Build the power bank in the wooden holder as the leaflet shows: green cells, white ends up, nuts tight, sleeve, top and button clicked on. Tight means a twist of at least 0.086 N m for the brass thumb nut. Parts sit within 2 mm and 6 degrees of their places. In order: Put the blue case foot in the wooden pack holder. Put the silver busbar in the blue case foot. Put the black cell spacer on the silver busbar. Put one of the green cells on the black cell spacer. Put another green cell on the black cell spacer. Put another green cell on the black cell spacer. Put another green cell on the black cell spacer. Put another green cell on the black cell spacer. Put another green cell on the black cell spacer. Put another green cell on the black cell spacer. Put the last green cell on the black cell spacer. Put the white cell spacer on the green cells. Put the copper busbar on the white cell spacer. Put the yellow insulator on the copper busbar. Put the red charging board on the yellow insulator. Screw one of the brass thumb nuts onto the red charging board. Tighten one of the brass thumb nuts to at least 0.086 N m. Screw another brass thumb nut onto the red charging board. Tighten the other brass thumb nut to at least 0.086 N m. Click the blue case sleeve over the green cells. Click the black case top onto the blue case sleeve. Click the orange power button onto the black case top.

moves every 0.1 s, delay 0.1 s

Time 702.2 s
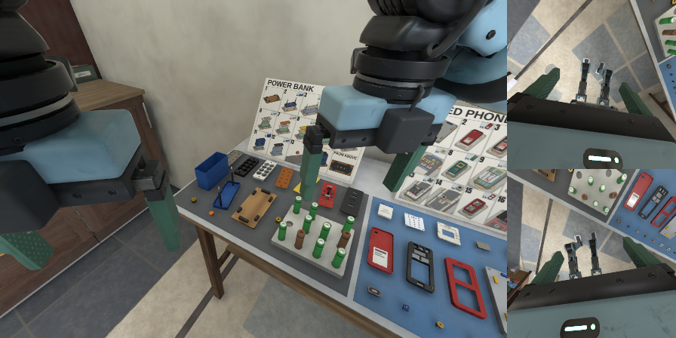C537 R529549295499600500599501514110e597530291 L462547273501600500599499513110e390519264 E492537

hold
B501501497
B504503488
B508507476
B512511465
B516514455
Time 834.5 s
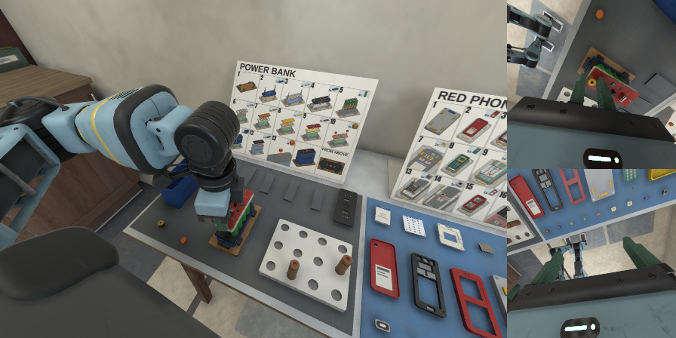C543 R594562240500600501588501452110e627533175 L482594305500600500509500600021e407549321 E528543

L500500500500457500500
L500500500500449500500e500498500
L500500500500447500500
L500500500500446500500
L500500500500446500500
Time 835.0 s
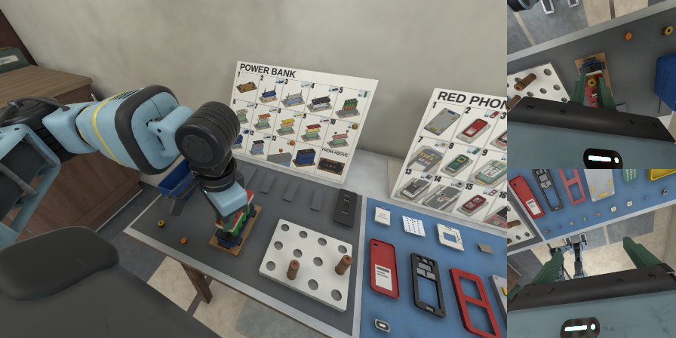C543 R594562240500600501588501452110e627533175 L482595305500600500433500574021e407550321 E528543

L500500500501446500500e501498500
L500500500501447500500
L500500500500447500500
L500501500500446500500e502499500
L500500500500446500500
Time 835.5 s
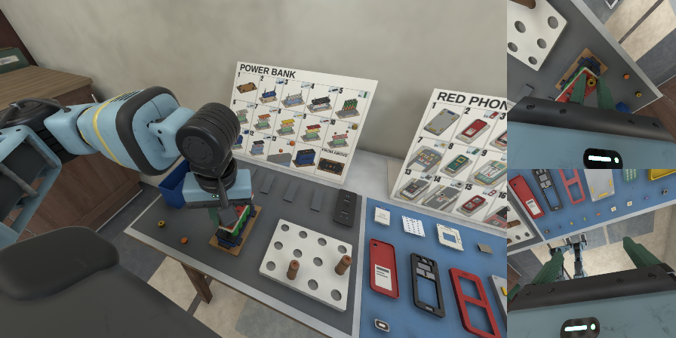C543 R594562240500600501588501452110e627533175 L482595305500600500402500482021e407550321 E528543

L500500500500447500500
L500500500500447500500e501498500
L500500500500447500500
L500500500500446500500
L500500500500446500500
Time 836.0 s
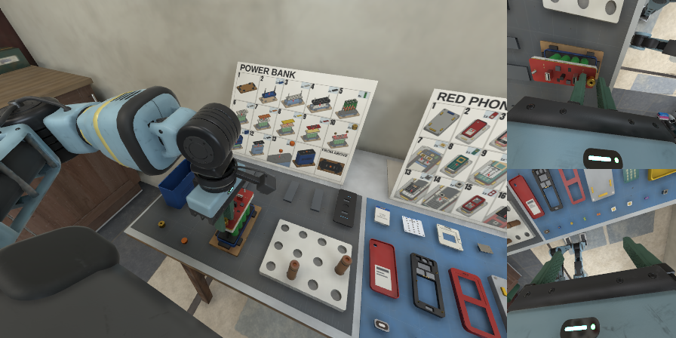C543 R594563240500600501588501452110e627533175 L482595305500600500462500407021e407550321 E528543

L500500500501446500500e502498500
L500500500501447500500
L500500500500447500500
L500500500500446500500e501498500
L500500500500446500500
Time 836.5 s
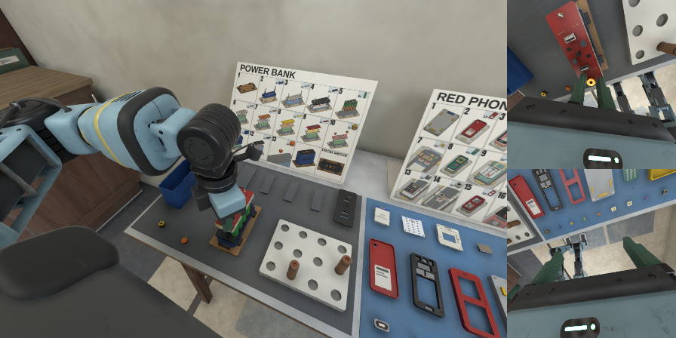C543 R594563240500600501588501452110e627533175 L482595305500600500559500419021e407550321 E528543

L500500499500447500500
L500500500500447500500
L500500500500450500500e501497500
L500500500500468500500
hold
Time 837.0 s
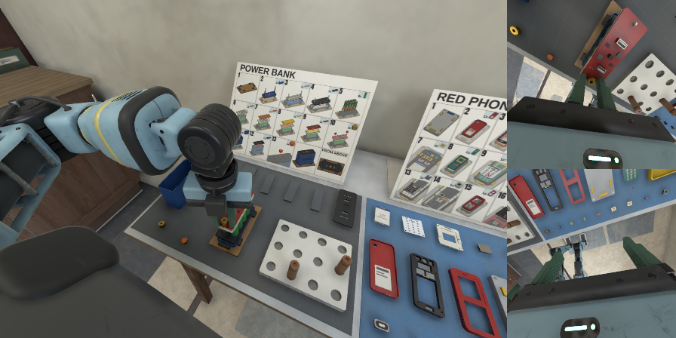C543 R594563240500600501588501452110e627533175 L482595305500600499600500501021e407549321 E528543

hold
L500500500500500500487
hold
hold
hold
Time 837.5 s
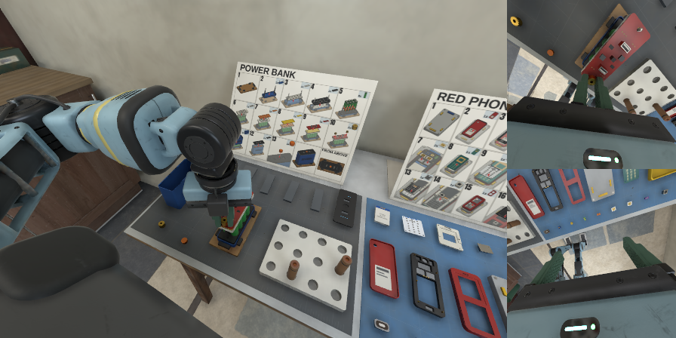C543 R594563240500600501588501452110e627533175 L482595305500600499600500505014e407549321 E528543

L500500500500504500500
L500500500500522500500
L500500500500543500500
L500500500500552500500
L500500500500553500500
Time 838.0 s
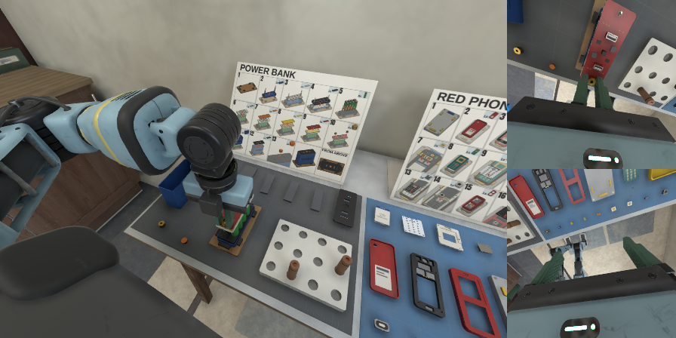C543 R594563240500600501588501452110e627533175 L482595305500600500593500462014e407549321 E528543

L501500500499553500500e499498501
L501500500499553500500
L501500500500554500500
L501500500500553500500
L501500500499554500500e499499500
